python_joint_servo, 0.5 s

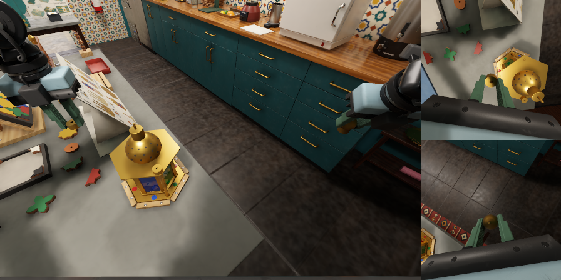R joints 145 67 -111 125 -100 79 68, 480 -327 284, 46 -8 -88, -17 -99 0, 29. L joints 119 58 -80 100 -84 104 59, 491 335 277, 1 -1 -100, 27 -96 1, 25. Torso joints 443. Base. Head 0 47. Camera 172 0 556, 68 0 -73, 0 -100 0
right.servo_j([2.536, 1.175, -1.938, 2.183, -1.746, 1.384, 1.179])
right.gripper.move(0.029)
left.servo_j([2.071, 1.006, -1.402, 1.740, -1.464, 1.811, 1.027])
left.gripper.move(0.025)
torso.move(0.443)
base.move(0.000, 0.000, 0.000)
head.move(-0.001, 0.822)

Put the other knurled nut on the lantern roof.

right.servo_j([2.537, 1.176, -1.938, 2.185, -1.746, 1.385, 1.180])
right.gripper.move(0.000)
left.servo_j([1.977, 0.762, -1.445, 1.507, -1.574, 1.694, 1.468])
left.gripper.move(0.000)
